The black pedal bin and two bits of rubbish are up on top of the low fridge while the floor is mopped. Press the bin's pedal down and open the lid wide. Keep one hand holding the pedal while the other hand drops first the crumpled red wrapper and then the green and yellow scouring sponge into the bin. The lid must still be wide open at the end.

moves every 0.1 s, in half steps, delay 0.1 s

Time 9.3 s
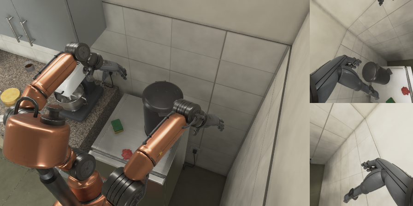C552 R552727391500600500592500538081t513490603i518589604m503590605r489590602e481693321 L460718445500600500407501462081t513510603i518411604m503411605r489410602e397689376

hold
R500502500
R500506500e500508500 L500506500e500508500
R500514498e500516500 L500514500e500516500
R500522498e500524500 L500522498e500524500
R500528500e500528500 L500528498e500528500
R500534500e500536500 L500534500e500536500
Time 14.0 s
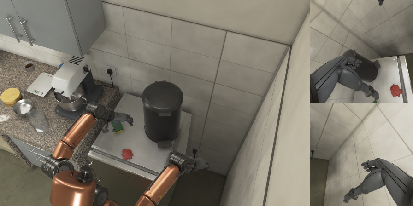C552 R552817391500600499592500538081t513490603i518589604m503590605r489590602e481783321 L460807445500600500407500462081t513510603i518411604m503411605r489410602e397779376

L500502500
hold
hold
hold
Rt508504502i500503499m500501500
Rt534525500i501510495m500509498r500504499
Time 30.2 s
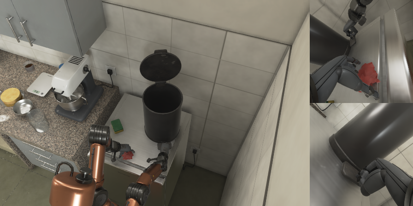C552 R517913472513586550522448583000t518537568i514543605m505537563r491534556e480844371 L456914460502600501407502463061t513511603i513411604m505463563r492467555e436797429

Ri499506501 L502526502
Ri499505501 L502518502498500502500
hold
Ri499504500 L503516505i501502501
Ri499504500 Lt499498500i501503501
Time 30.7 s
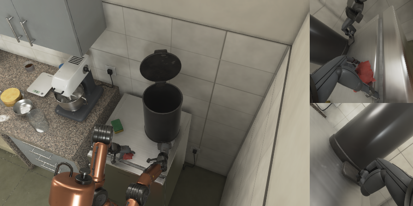C552 R517913472513586550522448583000t518537568i514544606m505537563r491534556e480845371 L455916460504600502407504462063t513512603i512409603m505463563r492467555e438799431

Ri499504500 Lt499498501
Ri499504500
Ri499504500 Lt498497501i501505502
Ri499504500 Lt498496501
Ri499503500 Li502507502
Ri499503500 Li502509502
Ri499503500 Li502510503
Ri499503500 L502510502497500505500t497495502i501512504
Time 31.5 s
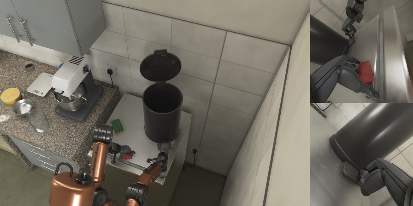C552 R517913472513585550522448583000t518537568i514543605m505537563r491534556e480845371 L456916460504600502407505462064t514512603i513409602m505463563r492467555e438799431

Ri499503500 L502504502i501514504
L500502502497500505500i502515504
Ri499504500 L500504502t497494501
Ri499504500 L500504502498502502500t497493502i501512503
Ri499504500 L500506502
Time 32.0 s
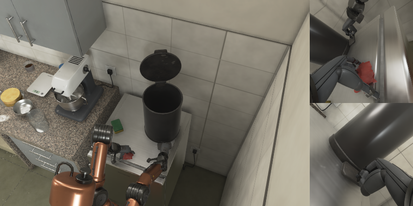C552 R517913472513585550522448583000t518537568i514542605m505537563r491534556e480845371 L456915460504600502408505462061t513512603i513414605m505463563r492467555e437799431

Ri499504500
Ri499504500
Ri499504500 Lt497495501i500510502
Ri499504500 Lt499498501i500508501
Ri499504500 L500506502t499499500i499506500
Ri499504500
Ri499504500 L498504502i500507501
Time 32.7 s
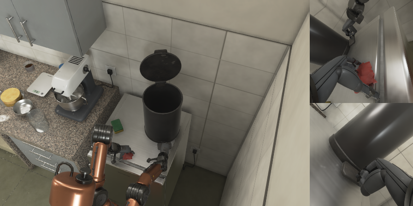C552 R517913472513585550522448583000t518537568i514543605m505537563r491534556e480844371 L456915460505600502407505463061t513512603i513416604m505463563r492467555e437799431

Ri499504500 Li500509501
Ri499504500 L499506504
Ri499504500
Ri499504500 L498506502i500509501
Ri499504500
Ri499505500
Ri499505500 L498504502
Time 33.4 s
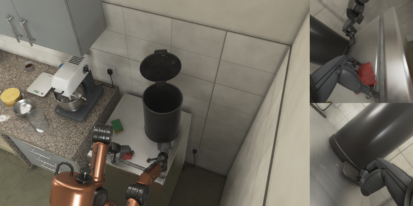C552 R517913472513585550522448583000t518537568i514543605m505537563r491534556e480844371 L456915460505600502407505463059t514512602i512419604m505463563r492467555e437799431

Ri499505500 Li501509501
Ri499505500 L498506502
Ri499505500 Lt499490503i501506501m500500499
Ri499505500 Lt499484503i501511501m501500497r500499498
Ri499505500 Lt499480503i501516501r500500497
Lt499481503i501517501m500500497
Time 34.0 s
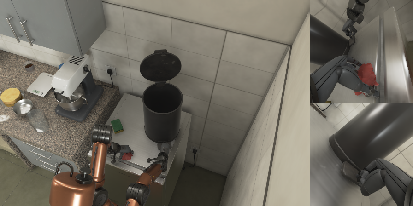C552 R517913472513586550522448583000t518537568i514543605m505537563r491534556e480845371 L456914460504600502407505462051t514507604i512424605m505463561r492466554e437798431

Ri499504500 L503508503t499483502m500500497r500500498
Ri499504500 L503508503498500502500t499483502i501514500r500500498
Ri499504500 Lm500500497r500500498
Ri499504500 L501502504500500500500
Ri499504500 L501492504498500502500t500486502i501511500m500500497r500500498
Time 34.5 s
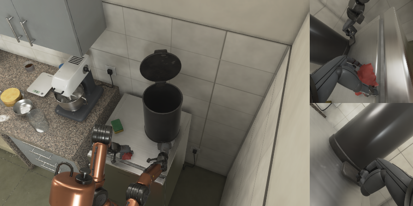C552 R517913472513585550522448583000t518537568i514543605m505537563r491534556e480845371 L456914460504600502407504462049t513505604i512426605m505463556r492466551e437798430

L503476503t500487502i501509500r500500498
L503450503500500500500t500489501m500500498r500499498
L505426505502498498500t500490501i501508500m500499498r500499498
Ri499505501 L511410514503496495500t500492501
L521400522503496493500i500508500r500499499
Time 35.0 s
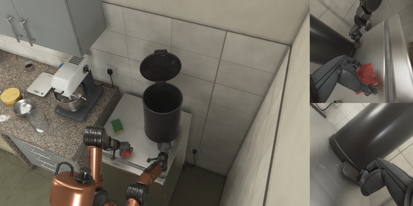C552 R517913472513586550522448583000t518537568i514542605m505537563r491534556e480844371 L457899461505600503408506461046t513503605i513426605m505462553r492465548e426787419

Ri499505501 L526396527502496491500
L529396531504494491500
L529398531505494493500t501493501r500499500
L531398530505494493500
L532396532504494491500t501492501i501508500
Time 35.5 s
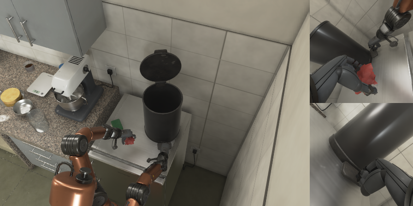C552 R517913472513586550522448583000t518537568i514543605m505537563r491534556e480844371 L464871467512599507411514458046t514503605i512427605m505462553r492464547e408781404

Ri499505501 L532398532502494491500
L531398530503496493500
L531398530503496493500
Ri499506501 L531398530504494491500
Ri499506501 L532398532504494491500
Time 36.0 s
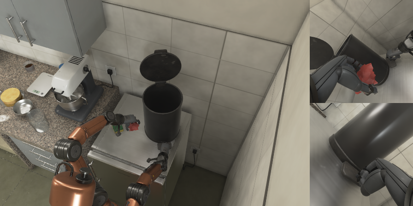C552 R517913472513586550522448583000t518537568i514543605m505537563r491534556e480844371 L472842475519598512414522454045t514502605i513428605m505462553r492464547e405780398

Ri499506501 L534398534504494491500
Ri499505501 L536402535502494491500
L544408542504496491500
L552416550505496493500
L564434560505494493500
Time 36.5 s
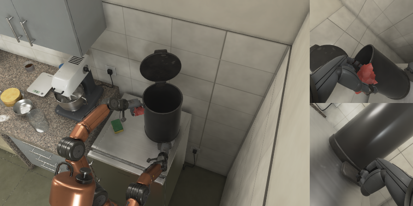C552 R517913472513586550522448583000t518537568i514543605m505537563r491534556e480844371 L483816484526595516418530451044t514502605i513428605m505462553r492464547e411780402

L573456570505494493500
L580484575504496491500
L582506578504496491500
L578526577507494492500
L573538572507494492500
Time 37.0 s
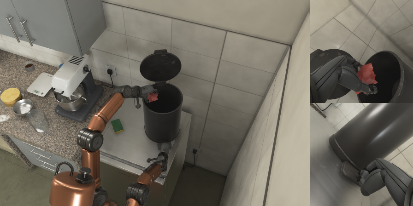C552 R517913472513585550522448583000t518537568i514543605m505537563r491534556e480844371 L503812503531593521423538449044t514501605i513428605m505462553r492464547e430787418

L555552556505496493500
L537562537
Ri499506501 L519558520502498498500
Ri499506501 L510550510
Ri499506501 L503534505
